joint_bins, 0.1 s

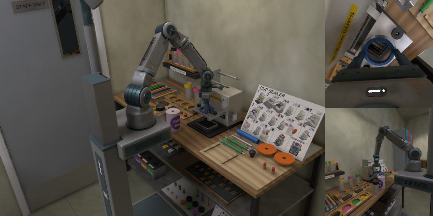R joints -24 43 -30 113 37 34 17, 530 0 901, 1 0 -100, -74 -67 0, 91. Torso joints 589. Base. Camera -618 -1255 1785, 49 75 -46, 82 -57 -7

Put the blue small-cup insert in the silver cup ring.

128 128 128 128 128 128 128 240 128 128 128 128
